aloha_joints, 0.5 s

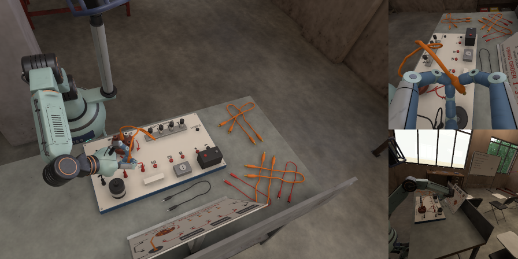R joints 3 21 76 52 95 12, 478 173 234, -23 80 -56, 85 -12 -51, 9, tips 0 -11 130, 12 11 131, -9 -1 128. Torso joints 128. Base. Camera 979 92 1047, -52 33 -79, 43 90 10
[0.052, 0.358, 1.332, 0.915, 1.650, 0.213, 0.06, 0.000, -0.011, 0.130, 0.012, 0.011, 0.131, -0.009, -0.001, 0.128, 0.128, 0.000, 0.000, 0.000]

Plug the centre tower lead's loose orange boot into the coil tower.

[0.233, 0.459, 1.520, 1.163, 1.702, 0.353, 0.00, 0.000, -0.002, 0.124, -0.003, -0.006, 0.117, 0.004, 0.004, 0.122, 0.128, 0.000, 0.000, 0.000]
